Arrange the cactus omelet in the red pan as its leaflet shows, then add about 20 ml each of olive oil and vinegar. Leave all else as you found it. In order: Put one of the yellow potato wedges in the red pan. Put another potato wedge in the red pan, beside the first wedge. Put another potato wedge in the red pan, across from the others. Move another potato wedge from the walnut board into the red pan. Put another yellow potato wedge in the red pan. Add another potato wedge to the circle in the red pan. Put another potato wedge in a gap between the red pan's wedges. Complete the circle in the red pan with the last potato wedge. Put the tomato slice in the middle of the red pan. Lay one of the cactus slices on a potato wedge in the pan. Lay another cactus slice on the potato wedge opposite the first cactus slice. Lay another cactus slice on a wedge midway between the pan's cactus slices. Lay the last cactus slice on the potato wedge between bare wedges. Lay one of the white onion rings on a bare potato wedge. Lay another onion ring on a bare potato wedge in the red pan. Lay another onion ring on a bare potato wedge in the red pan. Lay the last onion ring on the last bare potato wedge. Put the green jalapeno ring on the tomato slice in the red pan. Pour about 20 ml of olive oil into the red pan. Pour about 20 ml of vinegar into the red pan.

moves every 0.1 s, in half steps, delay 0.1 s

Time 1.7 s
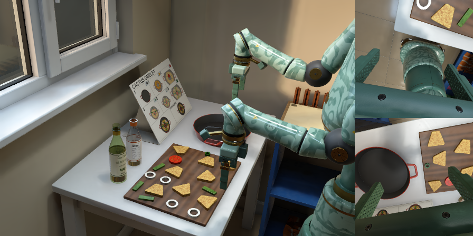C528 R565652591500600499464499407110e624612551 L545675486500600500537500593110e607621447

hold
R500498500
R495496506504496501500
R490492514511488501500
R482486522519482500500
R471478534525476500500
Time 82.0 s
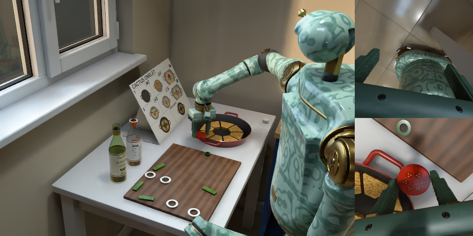C528 R536710611500600499408500461053e601617614 L521741438499600500504500600110e592690420

R570506581501502498500
R567508579
R566514576
R560520568500502500500
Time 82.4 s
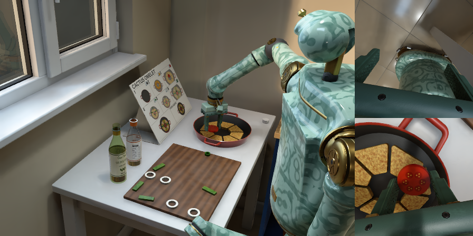C528 R551712629500600500407500462053e605609614 L521741438499600500504500600110e592690420

R552526559
R536532541
R520532523
R509518508
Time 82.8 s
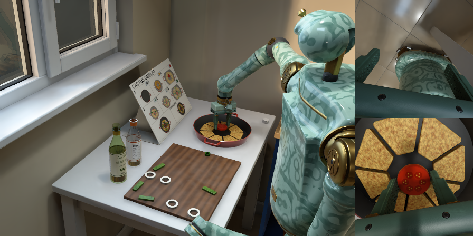C528 R561718640500600499407500463053e605612614 L521741438499600500504500600110e592690420

hold
hold
hold
R497514500
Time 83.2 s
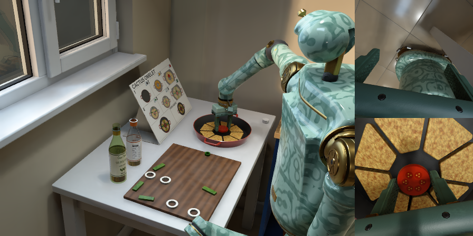C528 R562720641500600500407500463053e604612614 L521741438499600500504500600110e592690420

R496526499
R497524497
R498514499502500501506
R500506500
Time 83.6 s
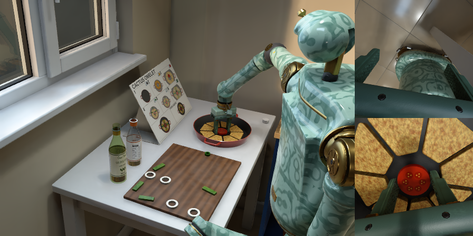C528 R561725641500600500407500463059e603616614 L521741438499600500504500600110e592690420

R502498501
R502482501
R500464497
R487454484500498500500
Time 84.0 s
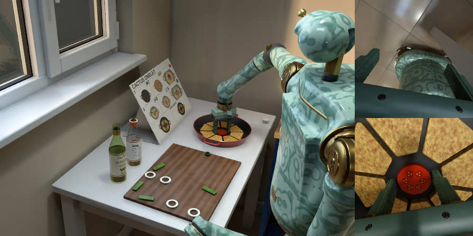C528 R561722641500600500407500463059e604613614 L521741438499600500504500600110e592690420

R474450469500494500503
R455458451498492499500
R440470435498490499500
R434480427500488500500
